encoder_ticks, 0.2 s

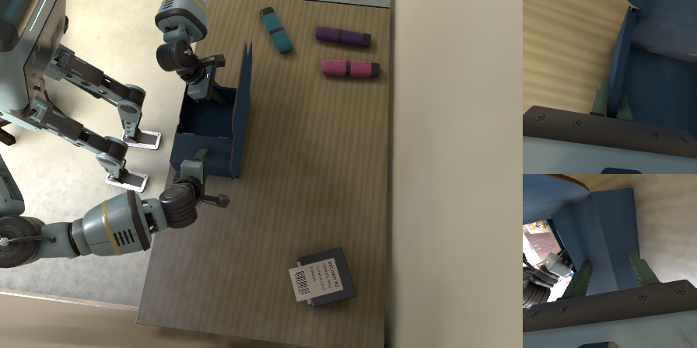R joints 96 53 -79 86 121 -63 14, 539 -213 76, -3 72 -70, 6 -69 -72, 61. L joints 97 16 -91 101 38 -88 91, 526 23 23, 48 4 -88, 8 -100 0, 9. Torso joints 369. Base. Camera 757 -500 986, -7 31 -95, 98 21 0
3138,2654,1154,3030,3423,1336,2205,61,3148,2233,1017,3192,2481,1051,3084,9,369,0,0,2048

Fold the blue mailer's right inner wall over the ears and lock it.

3168,2666,1120,3100,3312,1396,2310,55,3145,2227,1008,3188,2460,1053,3095,7,369,0,0,2048
